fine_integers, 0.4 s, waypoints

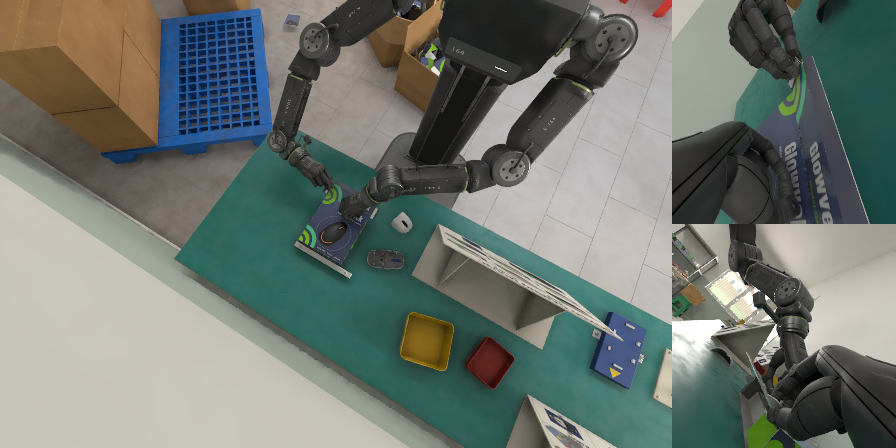R 521 -230 841, 21 67 -71, 10 71 70, 0, tips 14 34 104, 19 48 105, 5 42 102, -9 36 47, -18 35 42. L 569 -122 823, 31 14 -94, -44 90 -1, 0, tips 14 -32 89, 17 -41 90, 6 -38 53, -8 -36 47, -19 -35 43. Base. Camera 868 10 1776, -26 -16 -95, -51 86 -1
52054,-22988,84090,2558,27504,11161,0,1405,3362,10360,1883,4755,10495,529,4203,10192,-877,3649,4687,-1833,3541,4247,56937,-12169,82348,-6328,27294,1028,0,1440,-3222,8929,1688,-4059,8973,560,-3832,5279,-826,-3639,4735,-1857,-3545,4301,0,0,0

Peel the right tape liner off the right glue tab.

52133,-23543,84195,2544,27518,11106,0,1307,5003,9653,1782,3773,10104,432,3822,10004,-887,3671,4655,-1777,3457,4310,56972,-11973,81727,-6360,27287,1065,0,1543,-3707,8813,1766,-3687,8849,563,-3706,5581,-826,-3569,4890,-1751,-3441,4546,0,5,3
